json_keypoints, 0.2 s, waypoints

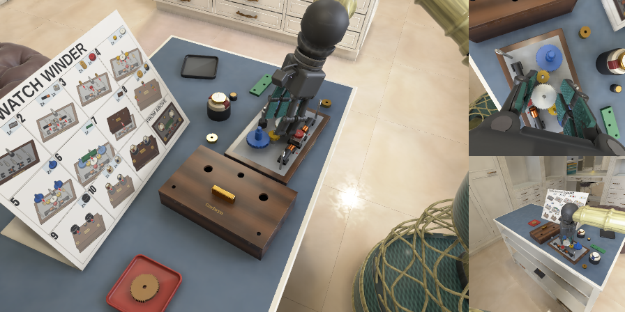R 668 -98 71, 24 11 -97, 41 -91 -1, 46. Base. Camera 768 517 653, 0 -65 -76, -100 -4 3
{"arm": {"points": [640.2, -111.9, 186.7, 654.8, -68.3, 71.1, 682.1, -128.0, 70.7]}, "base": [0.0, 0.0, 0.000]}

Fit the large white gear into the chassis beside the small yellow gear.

{"arm": {"points": [639.8, -111.9, 177.0, 657.4, -74.5, 61.4, 678.9, -121.6, 61.1]}}
